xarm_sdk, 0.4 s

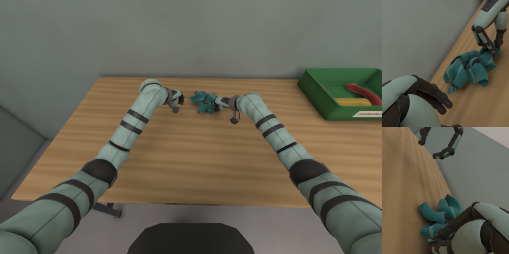R 665 -124 33, 31 15 -94, 62 72 32, 0, tips 14 33 105, 19 42 105, 2 38 106. L 637 55 83, 15 -8 -99, -88 44 -17, 26, tips 13 -21 104, 18 -59 105, 3 -60 105. Base. Head 0 43. Camera 153 0 541, 62 0 -79, 0 -100 0
right.set_servo_cartesian([665.3, -124.4, 32.9, 161.2, 7.2, 136.8])
right.set_gripper_position(0)
right.move_thumb(14.0, 33.3, 105.4)
right.move_index(18.7, 41.8, 105.4)
right.move_middle(2.3, 38.4, 105.6)
left.set_servo_cartesian([637.1, 55.0, 83.4, -170.2, -0.3, -116.5])
left.set_gripper_position(277)
left.move_thumb(13.0, -21.0, 103.8)
left.move_index(17.6, -59.4, 104.8)
left.move_middle(3.3, -60.4, 104.8)
base.move(0.0, 0.0, 0.0)
head.move(0.0, 43.1)

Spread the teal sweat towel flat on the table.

right.set_servo_cartesian([665.4, -124.3, 33.1, 161.2, 7.2, 136.8])
right.move_thumb(16.2, 61.0, 92.0)
right.move_index(15.3, 24.9, 96.7)
right.move_middle(4.9, 29.3, 100.0)
left.set_servo_cartesian([650.7, 14.6, 73.8, -172.8, 0.2, -109.7])
left.set_gripper_position(313)
left.move_thumb(13.0, -18.0, 104.8)
left.move_index(17.6, -59.9, 104.9)
left.move_middle(3.3, -60.0, 105.0)
